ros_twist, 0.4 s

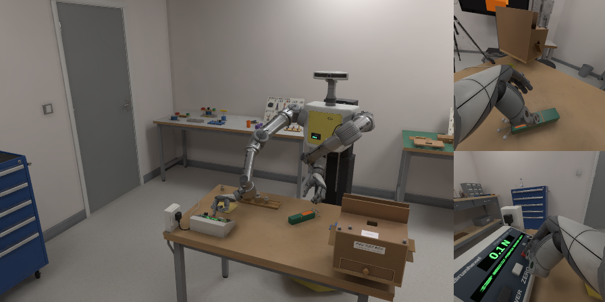R 881 -255 54, 71 0 -71, 24 -94 24, 0, tips 23 48 86, 19 51 134, 6 47 80, -11 44 71. L 530 124 135, 62 -25 -74, -38 -92 0, 58, tips 13 -14 134, 25 -87 136, 7 -88 135, -12 -88 131. Base. Camera 2079 852 962, -72 -61 -32, -64 77 -1

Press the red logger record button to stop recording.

right_twist: {linear: {x: -0.028, y: -0.007, z: 0.068}, angular: {x: 0.00, y: 0.00, z: 0.00}}
right_gripper: {position: 0.000}
right_thumb: {thumb_x: 0.000, thumb_y: 0.000, thumb_z: 0.000}
right_index: {index_x: 0.000, index_y: 0.000, index_z: 0.000}
right_middle: {middle_x: 0.000, middle_y: 0.000, middle_z: 0.000}
right_ring: {ring_x: 0.000, ring_y: 0.000, ring_z: 0.000}
left_twist: {linear: {x: 0.043, y: 0.009, z: 0.234}, angular: {x: 0.00, y: 0.00, z: 0.00}}
left_gripper: {position: 0.057}
left_thumb: {thumb_x: 0.000, thumb_y: 0.000, thumb_z: 0.000}
left_index: {index_x: 0.000, index_y: 0.000, index_z: 0.000}
left_middle: {middle_x: 0.000, middle_y: 0.000, middle_z: 0.000}
left_ring: {ring_x: 0.000, ring_y: 0.000, ring_z: 0.000}
cmd_vel: {linear: {x: 0.000, y: 0.000}, angular: {z: 0.000}}
